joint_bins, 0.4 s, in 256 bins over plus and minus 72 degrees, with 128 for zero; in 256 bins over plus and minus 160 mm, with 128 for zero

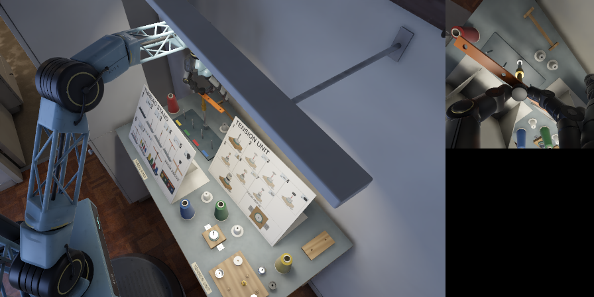R joints -47 41 -22 70 15 72 64, 715 461 1097, 0 0 -100, 78 -62 -1, 21, tips 0 -24 176, 30 108 170, 0 20 177, -30 107 170. Torso joints 491. Base. Camera 419 -375 1982, 23 51 -83, 90 -44 -2

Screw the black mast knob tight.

122 130 117 128 136 129 166 11 128 129 128 128 123 130 128 128 128 128 122 131 128 128 128 128
